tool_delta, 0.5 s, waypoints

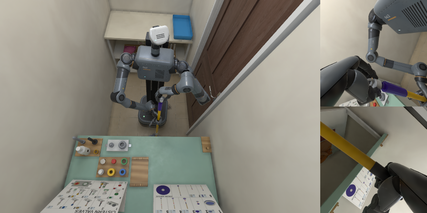R 38 1177 371, -22 0 -97, 97 -1 -22, 32, tips 17 -10 123, 24 39 67, 6 39 66, -13 36 60. L 63 803 450, -19 95 -26, 92 8 -39, 20, tips 17 -28 123, 25 -64 125, 6 -64 125, -14 -58 121. Base. Camera 2051, 6 90 44, 100 -6 0

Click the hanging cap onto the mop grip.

R500500500500501501502t500500500i500503497m500503496r500502498 L501500501500500500485t505461482i498526488m500515493r500500500 B500500500
